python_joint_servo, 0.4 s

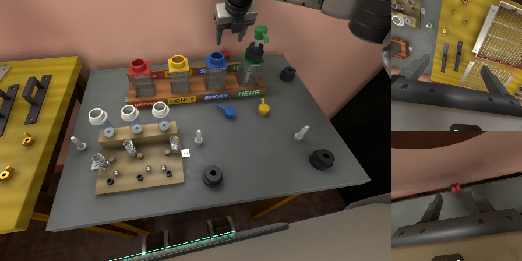R joints 92 26 -101 53 81 -67 33, 667 -242 882, 37 -9 -92, -5 -100 8, 63. L joints -24 127 37 89 123 -97 20, 412 372 1106, 0 0 -100, 0 100 0, 110. Torso joints 349. Base. Head -11 56. Camera 110 -14 1210, 55 -11 -83, -20 -98 0
right.servo_j([1.602, 0.454, -1.755, 0.933, 1.421, -1.163, 0.575])
right.gripper.move(0.063)
left.servo_j([-0.412, 2.208, 0.641, 1.553, 2.150, -1.700, 0.352])
left.gripper.move(0.110)
torso.move(0.349)
base.move(0.000, 0.000, 0.000)
head.move(-0.199, 0.979)

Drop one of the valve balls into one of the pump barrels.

right.servo_j([1.567, 0.440, -1.753, 0.907, 1.407, -1.133, 0.571])
